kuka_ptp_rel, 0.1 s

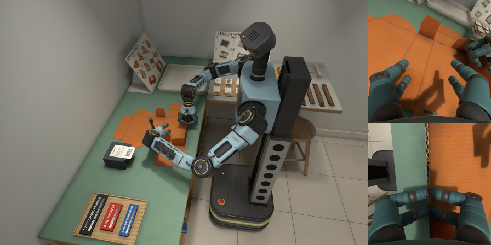R joints 55 34 -70 114 66 -89 73, 387 -42 25, 0 20 -98, 100 0 0, 0, tips 19 -7 106, 19 5 106, -19 6 107, -19 -6 106. L joints 44 33 -48 78 101 -66 43, 532 51 51, 3 -83 -56, -92 -23 30, 80, tips 19 48 131, 19 -48 131, -19 -47 131, -19 48 131. Torso joints 626. Base. Camera 212 992 1027, 14 -72 -68, -99 -16 -3

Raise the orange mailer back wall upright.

R: PTP_REL {A1 0.01, A2 -0.03, A3 0.01, A4 -0.09, A5 0.03, A6 0.01, A7 -0.06}
L: PTP_REL {A1 0.04, A2 -0.06, A3 0.00, A4 -0.12, A5 0.01, A6 -0.04, A7 -0.04}
